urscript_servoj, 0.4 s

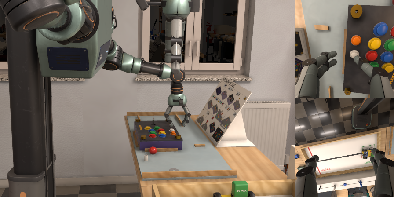R joints 28 98 125 -67 109 127, 331 -398 534, 0 0 -100, 0 100 0, 126, tips 0 -75 146, 12 74 147, -12 74 147. L joints -5 55 77 56 -74 -2, 397 584 101, 7 1 -100, -99 -15 -7, 42, tips 0 32 147, 12 -28 147, -12 -28 146. Torso joints 906. Base. Camera 297 -1227 649, -2 97 -23, 100 3 2
servoj([0.4925, 1.7040, 2.1865, -1.1713, 1.8959, 2.2187]) # right
rq_move(0) # right
set_thumb([0.000, -0.075, 0.146]) # right
set_index([0.012, 0.074, 0.147]) # right
set_middle([-0.012, 0.074, 0.147]) # right
servoj([-0.0819, 0.9544, 1.3437, 0.9853, -1.2921, -0.0357]) # left
rq_move(169) # left
set_thumb([0.000, 0.032, 0.147]) # left
set_index([0.012, -0.028, 0.147]) # left
set_middle([-0.012, -0.028, 0.146]) # left
set_torso([0.906])
set_base([0.000, 0.000, 0.0000])

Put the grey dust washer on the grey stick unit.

servoj([0.4874, 1.7173, 2.1882, -1.1647, 1.8838, 2.2161]) # right
servoj([-0.0195, 0.9456, 1.3248, 0.9631, -1.4052, -0.0473]) # left
rq_move(174) # left
set_thumb([0.000, 0.029, 0.146]) # left
set_index([0.012, -0.028, 0.146]) # left
set_middle([-0.012, -0.027, 0.146]) # left
set_base([0.000, 0.000, 0.0002])
